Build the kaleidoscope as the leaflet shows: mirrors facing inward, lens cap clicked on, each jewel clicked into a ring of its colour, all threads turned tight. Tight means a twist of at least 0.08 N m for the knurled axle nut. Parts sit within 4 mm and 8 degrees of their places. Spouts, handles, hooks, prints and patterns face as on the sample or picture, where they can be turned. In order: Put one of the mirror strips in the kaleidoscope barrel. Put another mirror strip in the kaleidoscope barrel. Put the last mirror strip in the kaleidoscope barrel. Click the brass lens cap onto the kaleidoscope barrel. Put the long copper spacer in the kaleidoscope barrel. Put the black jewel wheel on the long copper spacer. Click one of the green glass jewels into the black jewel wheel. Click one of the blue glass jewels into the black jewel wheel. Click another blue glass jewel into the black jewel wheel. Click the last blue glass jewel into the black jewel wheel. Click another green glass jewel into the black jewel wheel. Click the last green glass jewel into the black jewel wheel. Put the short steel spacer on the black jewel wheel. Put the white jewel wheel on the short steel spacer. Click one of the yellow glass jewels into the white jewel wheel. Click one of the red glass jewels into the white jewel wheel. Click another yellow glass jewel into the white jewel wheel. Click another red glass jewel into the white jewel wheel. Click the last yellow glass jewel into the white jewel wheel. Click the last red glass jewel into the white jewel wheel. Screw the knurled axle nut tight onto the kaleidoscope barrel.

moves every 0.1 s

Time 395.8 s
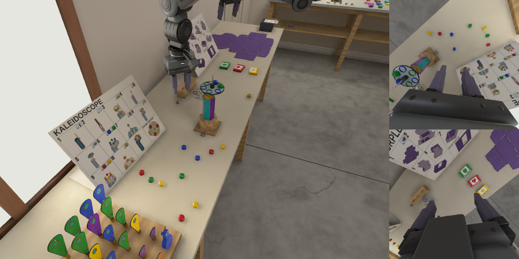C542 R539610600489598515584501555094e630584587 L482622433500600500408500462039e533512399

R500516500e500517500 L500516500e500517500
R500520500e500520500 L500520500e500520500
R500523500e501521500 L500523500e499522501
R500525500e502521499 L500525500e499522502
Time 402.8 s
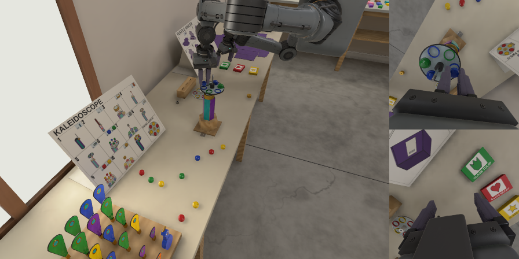C542 R539678600489598515584501555094e630652587 L504641477500600500401500488020e526551411

hold
hold
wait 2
L500505499
L500509499
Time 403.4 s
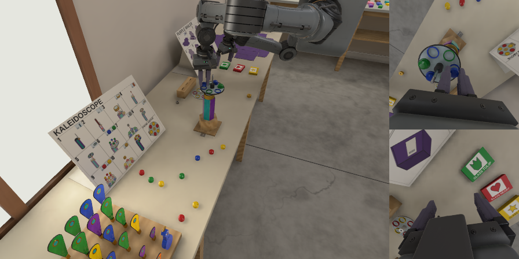C542 R539678600489598515584501555094e630652587 L504643477500600500401500488020e526551411

L500510500
L500508500
L500507499
L501506499
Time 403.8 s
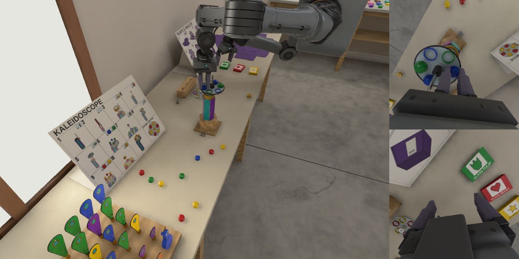C542 R539678600489598515584501555094e630652587 L504646477500600500401500488020e525553411

L501506499
L502508499
L502508499
hold
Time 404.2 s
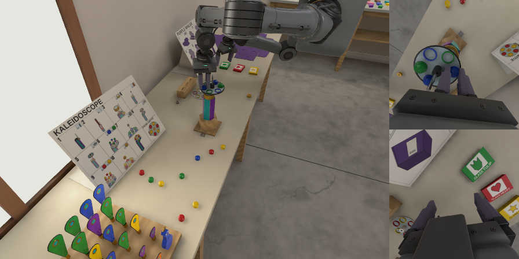C542 R539678600489598515584501555094e630652587 L504646477500600500401500488020e525553411

hold
L501504499
L501501499499500500510
L501500499500500500509
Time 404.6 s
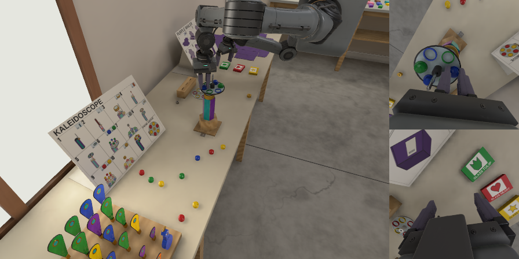C542 R539678600489598515584501555094e630652587 L504646477500600500401500488020e525553411

hold
hold
hold
hold
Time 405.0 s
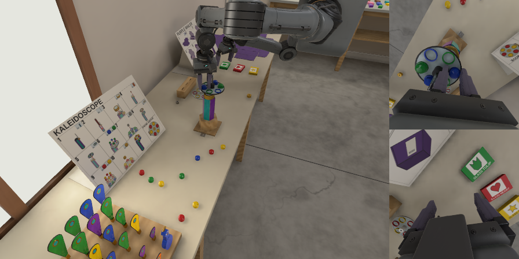C542 R539678600489598515584501555094e630652587 L504646477500600500401500488029e526554411

L499498499
L499492497
L499485492500500500509
L498482477e514495482
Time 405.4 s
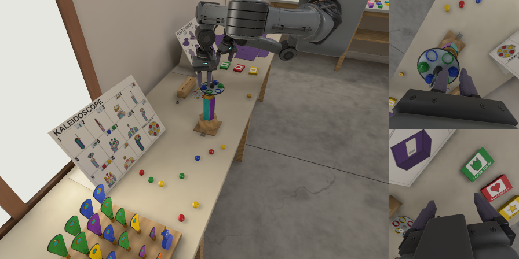C542 R539678600489598515584501555094e630652587 L504642474500600500401500488029e527553409

L496483462500501500500e522499471
L495495454500505500500
L495509454499509500500
L495525459499513500500
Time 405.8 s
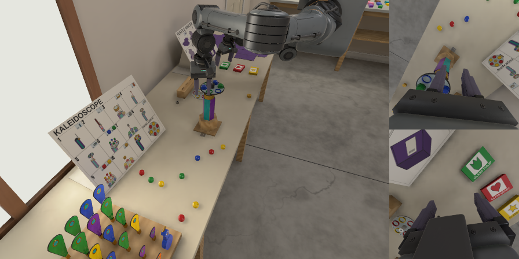C542 R539678600489598515584501555094e630652587 L501642454500600500400500498038e537556395

L495537465500515500500
L496542467500517500500
L496542468500517501500
L496542469500517501500
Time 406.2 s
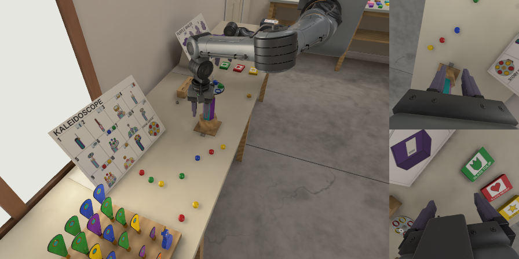C542 R539678600489598515584501555094e630652587 L499660440500600500403500523038e543565388

L497542468500517500500e509518491
Re500500500 L496542468500518500500e509519493
L496542468500517501500
L496540469500517501500
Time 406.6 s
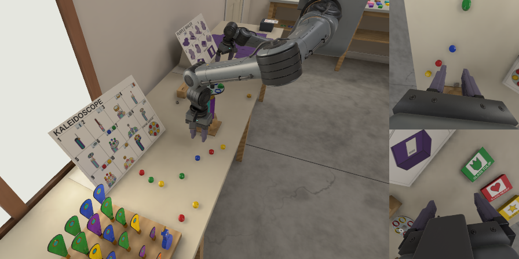C542 R539678600489598515584501555094e630652587 L498679425500600500412500547038e546572385

L496537472500516501500
L497528479500512501500
L499519486500507500500
L499509493500504500500
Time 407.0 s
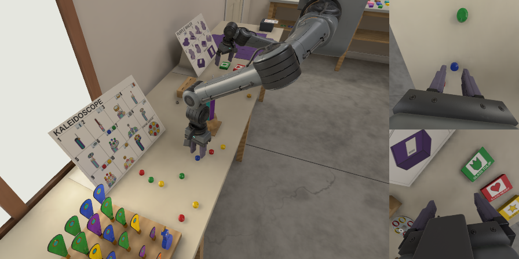C542 R539678600489598515584501555094e630652587 L497690417501600500421500561038e546575386

hold
hold
L500500500
L500501500
L500507500e498506502
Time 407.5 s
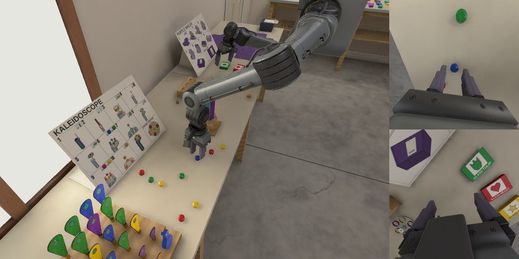C542 R539678600489598515584501555094e630652587 L497691417500600500421500561038e545575386

L500513501e497509503
L500514501
L499511501
hold
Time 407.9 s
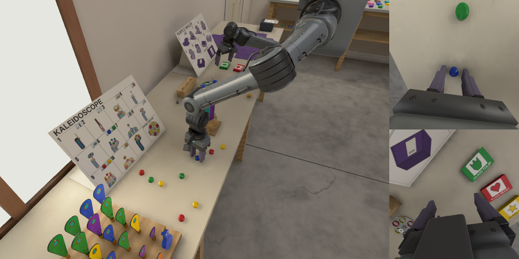C542 R539678600489598515584501555094e630652587 L496696417500600500421500561038e544578387

L500501500
L500500500
L500500500500500500462
hold
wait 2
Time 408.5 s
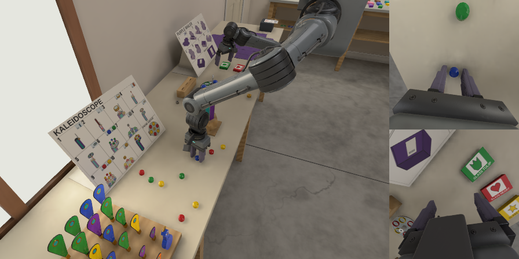C542 R539678600489598515584501555094e630652587 L496696417500600500421500561028e544578388

hold
hold
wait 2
L501496501
L501488503
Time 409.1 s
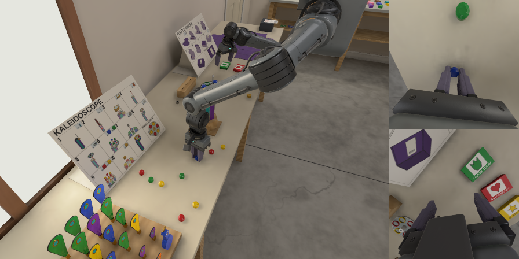C542 R539678600489598515584501555094e630652587 L497696417500600500421500561021e544578387

L503478508500501500500
L507468517500503500500
L510462525500504500500
L512460528500504500500
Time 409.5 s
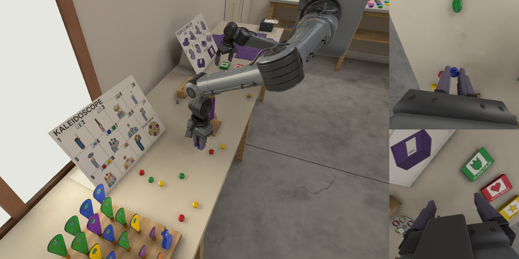C542 R539678600489598515584501555094e630652587 L499682424499600500423500564021e548575384

L512459529500505499500
L512459529500505499500
L512459530500505499500
L513459530500505499500
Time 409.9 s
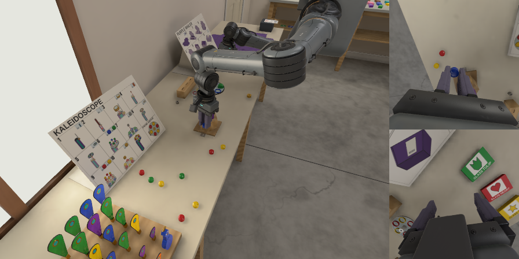C542 R539678600489598515584501555094e630652587 L505664437500600500429500570021e549572383

L511463527500504500500
L509470522500503500500
L507475519500503499500e491485508
L507475520500503499500e489477510
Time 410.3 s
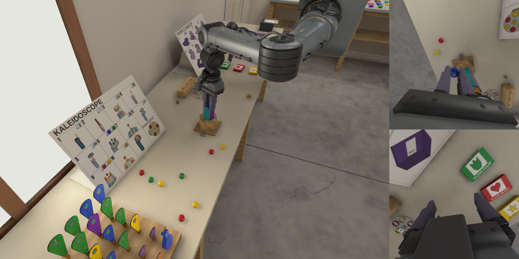C542 R539678600489598515584501555094e630652587 L509650447500600500433500574021e545568386

L511473527500504500500e487473513
L515474535500505500500e482475520
L517483540500505499500e478472526
L517494540500504499500e477476529
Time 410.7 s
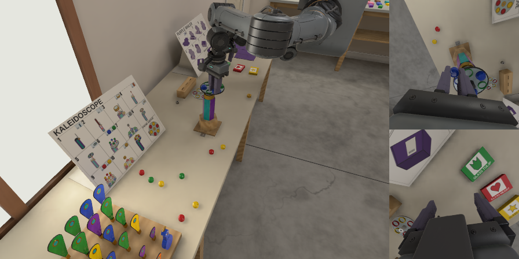C542 R539678600489598515584501555094e630652587 L515640462500600500438500578021e537556395

L512502530500503500500e482487523
L508506518e489496514
L503505508e495499506
L500503502
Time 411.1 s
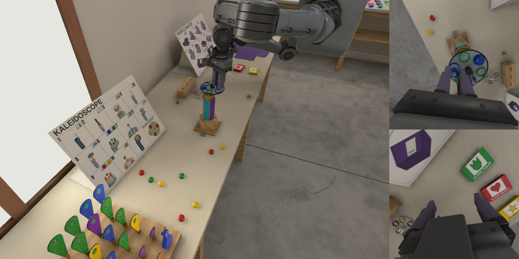C542 R539678600489598515584501555094e630652587 L519641471500600499440500580021e532552402

hold
hold
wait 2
L500500499
hold
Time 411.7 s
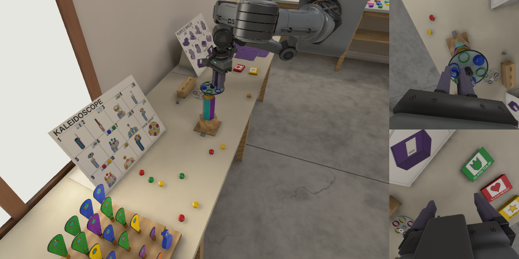C542 R539678600489598515584501555094e630652587 L519641471500600500440500580021e532552402

hold
L499501500
L499505500
L500509499
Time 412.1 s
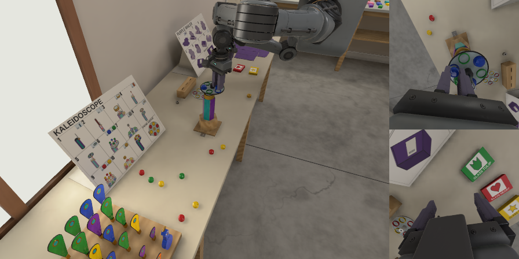C542 R539678600489598515584501555094e630652587 L519643471500600500440500580021e532553402

L501510499
L500508500
L500506500
L501506500
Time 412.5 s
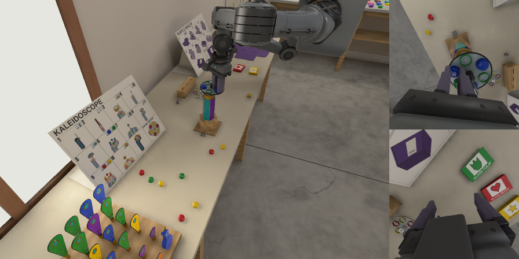C542 R539678600489598515584501555094e630652587 L519646471499600500440500580021e531554403

L502507499
L502508499
L502508499500500499500
hold
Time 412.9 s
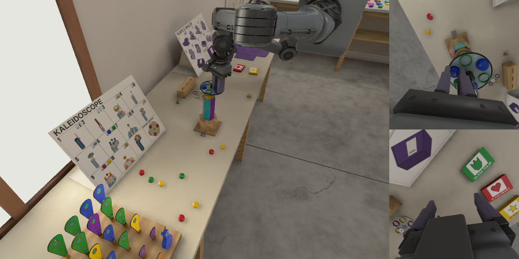C542 R539678600489598515584501555094e630652587 L519646471499600501440499580021e531555402

hold
hold
L502504499
L502500500499500499510
L502500500499500499509
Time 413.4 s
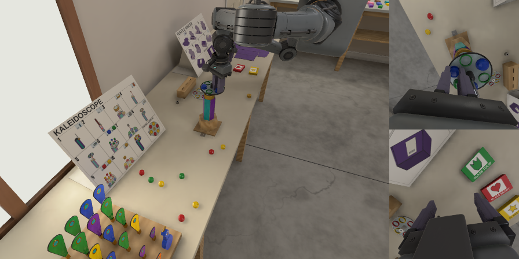C542 R539678600489598515584501555094e630652587 L519646471500600501440499580021e531555402

hold
hold
hold
hold
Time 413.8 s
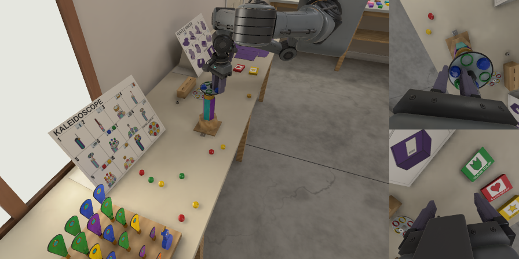C542 R539678600489598515584501555094e630652587 L520646471500600500440500580030e531555402

L499498500
L498492498500501500500
L497486493500502500508
L491484479500506500500
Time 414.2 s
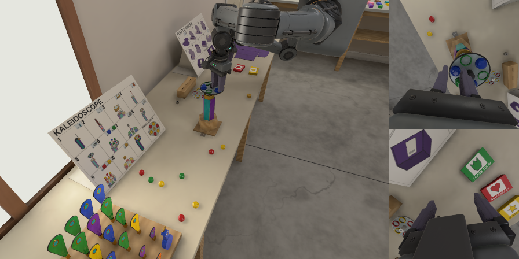C542 R539678600489598515584501555094e630652587 L518642468500600500442500582030e532554401

L483486466500511500500
L479490458500514500500e525508474
L478494456500515500500e526504475
L478504456500515500500e522509480
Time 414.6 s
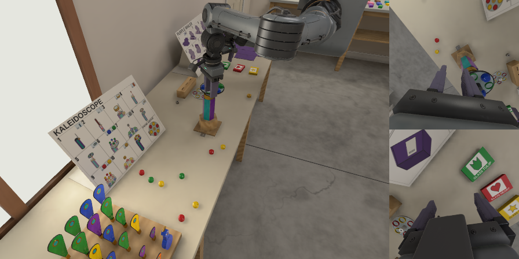C542 R539678600489598515584501555094e630652587 L509638450500600501461499592038e543557389

L479516457499516501500e517513485
L481526461499516501500e513517488
L482532464500515500500e510521490
L483535465500514500500e507520493
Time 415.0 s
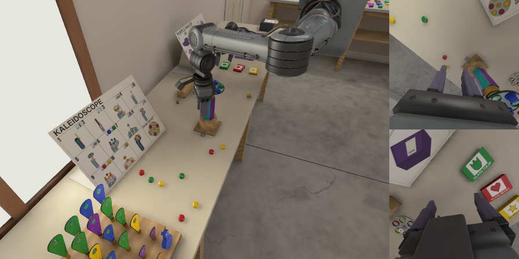C542 R539678600489598515584501555094e630652587 L501648435501600501480500598038e550564383

L483535465499514501500e505515495
L483535465499514501500e503511497
L483535466500514501500e500508499
L483535466500515501500e497507501
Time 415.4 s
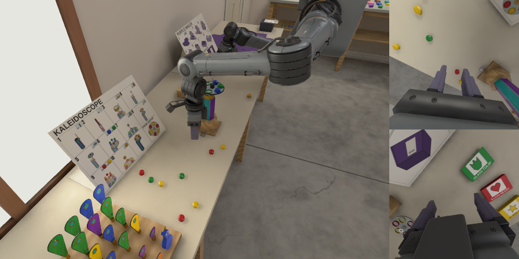C542 R539678600489598515584501555094e630652587 L493666417500600500504500600038e551570382

L483534466500515501500e493507504
L482535466500514501500e490508507
L483535467500514501500e487508509
L484533468500514501500e486510510
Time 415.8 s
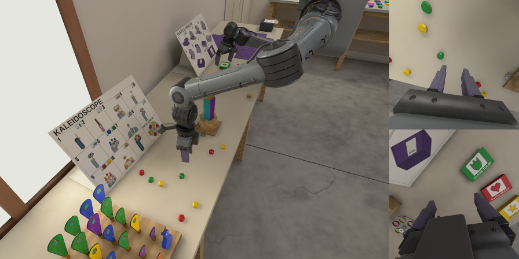C542 R539678600489598515584501555094e630653587 L485681402500600500526500597038e547573385

L485530471500513501500e485511511
L488524478500510500500e486510512
L492515486500506500500
L496507493500503501500
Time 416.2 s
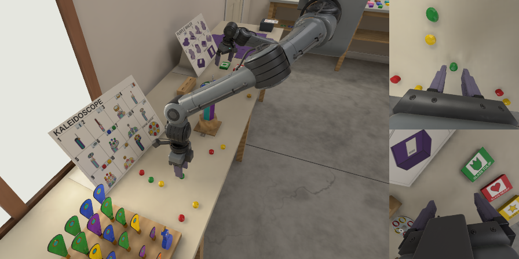C542 R539678600489598515584501555094e630652587 L481690393500600500538499592038e541577390

hold
hold
hold
hold
hold
